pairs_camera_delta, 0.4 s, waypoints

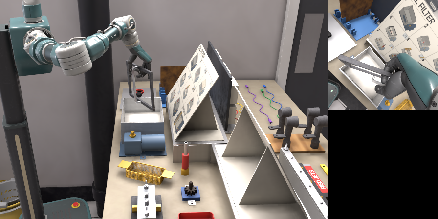R -116 -147 1551, -27 89 36, 91 11 40, 8, tips 15 18 124, 19 32 97, 4 50 122, -11 30 88, -27 89 109. Base. Camera 810, 1 -90 -44

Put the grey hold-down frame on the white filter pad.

position x=-1 y=+3 z=-7 rotation rx=+0.0 ry=+1.5 rz=+1.2 grip=-1 thumb thumb_x=+0 thumb_y=+0 thumb_z=+0 index index_x=+0 index_y=-2 index_z=-2 middle middle_x=+0 middle_y=+0 middle_z=+0 ring ring_x=+0 ring_y=-1 ring_z=-1 little little_x=+0 little_y=+0 little_z=+0 | base forward=+0 left=+0 turn_left=+0.0
